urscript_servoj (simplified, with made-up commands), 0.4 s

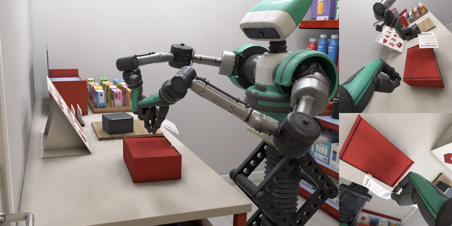R joints 104 20 -100 65 111 -107 48, 460 -92 1057, -85 -5 -53, 53 -13 -84, 0, tips 15 42 124, 17 51 125, 6 45 63, -10 43 56, -22 42 51. L joints 55 49 -34 99 90 -73 -27, 530 166 1073, 10 -18 -98, -48 85 -21, 0, tips 15 -42 124, 24 -50 125, 6 -50 125, -10 -42 60, -21 -41 54. Torso joints 296. Base. Camera 773 1298 1379, -25 -94 -22, -97 25 1
right: servoj([1.8102, 0.3428, -1.7509, 1.1288, 1.9398, -1.8685, 0.8434])
right: rq_move(255)
right: set_thumb([0.015, 0.042, 0.124])
right: set_index([0.017, 0.051, 0.125])
right: set_middle([0.006, 0.045, 0.063])
right: set_ring([-0.010, 0.043, 0.056])
right: set_little([-0.022, 0.042, 0.051])
left: servoj([0.9654, 0.8614, -0.5882, 1.7236, 1.5687, -1.2655, -0.4748])
left: rq_move(255)
left: set_thumb([0.015, -0.042, 0.124])
left: set_index([0.024, -0.050, 0.125])
left: set_middle([0.006, -0.050, 0.125])
left: set_ring([-0.010, -0.042, 0.060])
left: set_little([-0.021, -0.041, 0.054])
set_torso([0.296])
set_base([0.000, 0.000, 0.0000])

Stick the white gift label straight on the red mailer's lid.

right: servoj([1.7885, 0.4126, -1.7108, 1.1676, 2.0269, -1.8067, 1.2875])
right: set_thumb([0.019, 0.062, 0.116])
right: set_index([0.020, 0.033, 0.116])
right: set_ring([-0.010, 0.044, 0.055])
right: set_little([-0.021, 0.041, 0.052])
left: set_thumb([0.016, -0.045, 0.123])
left: set_index([0.024, -0.048, 0.125])
left: set_middle([0.006, -0.049, 0.125])
set_base([0.000, 0.000, 0.0002])
